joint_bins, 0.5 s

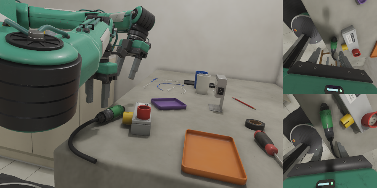R joints 63 61 -64 136 82 -100 35, 403 -252 897, 0 0 -100, 59 -81 0, 50. L joints 90 2 -87 78 -69 86 -77, 516 -150 961, -33 -20 -92, 45 -89 3, 64. Torso joints 571. Camera 290 -872 1106, 37 89 -27, 93 -36 8

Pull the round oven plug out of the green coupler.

128 128 128 128 128 128 128 117 103 120 123 119 126 103 146 148 128
